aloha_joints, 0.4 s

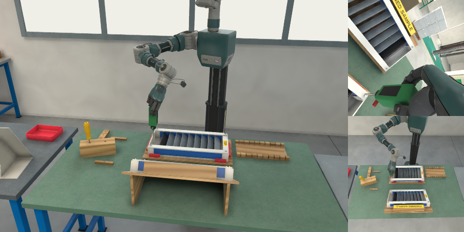R joints 81 31 -89 94 43 -74 39, 640 -71 276, 11 -37 -92, 92 38 -4, 35, tips 19 21 124, 23 72 125, 6 71 125, -10 42 56, -21 38 54. Torso joints 880. Base. Camera 1824 705 926, -79 -44 -43, -49 87 0
[1.418, 0.543, -1.547, 1.637, 0.750, -1.299, 0.678, 0.37, 0.019, 0.021, 0.124, 0.023, 0.072, 0.125, 0.006, 0.071, 0.125, -0.010, 0.042, 0.056, -0.021, 0.038, 0.054, 0.880, 0.000, 0.000, 0.000]

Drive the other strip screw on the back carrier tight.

[1.399, 0.563, -1.549, 1.617, 0.740, -1.261, 0.657, 0.21, 0.021, 0.061, 0.108, 0.021, 0.051, 0.119, 0.005, 0.052, 0.117, -0.010, 0.042, 0.057, -0.021, 0.038, 0.055, 0.880, 0.000, 0.000, 0.000]
